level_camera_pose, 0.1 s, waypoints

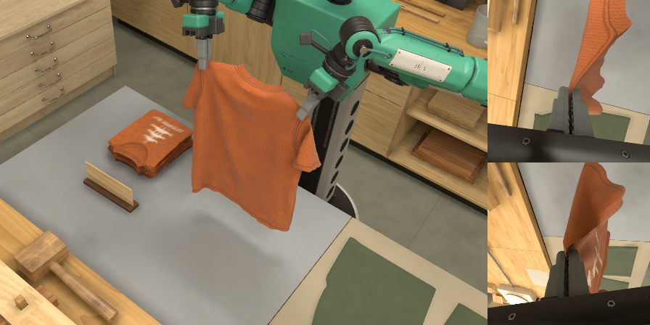R -36 773 1080, 5 91 -41, 54 32 78, 3. L 193 769 913, -41 91 -9, 54 32 77, 3. Base. Camera 1304, 6 72 70, 100 -8 0
R491693520505591459554532578003 L548692478459591491554532577003 B500500500

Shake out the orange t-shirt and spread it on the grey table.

R484694510501588453552540576000 L541693468455588484553540575005
